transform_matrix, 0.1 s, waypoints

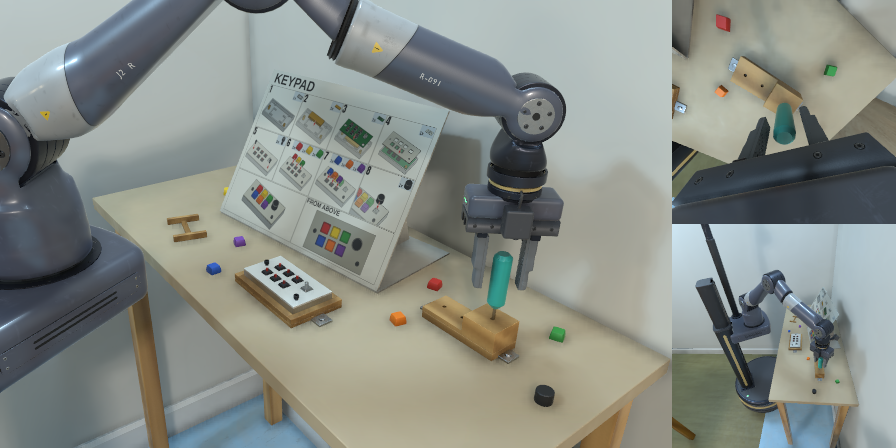R 321 -553 908, -1 1 -100, 41 -91 -2, 45. Camera -389 -670 1308, 81 40 -43, 45 -89 1
matrix: 0.911 0.412 -0.015 0.321 0.412 -0.911 0.012 -0.553 -0.008 -0.017 -1.000 0.908; gripper: 0.045

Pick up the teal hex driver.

matrix: 0.912 0.410 -0.001 0.320 0.410 -0.912 0.007 -0.554 0.002 -0.007 -1.000 0.909; gripper: 0.034
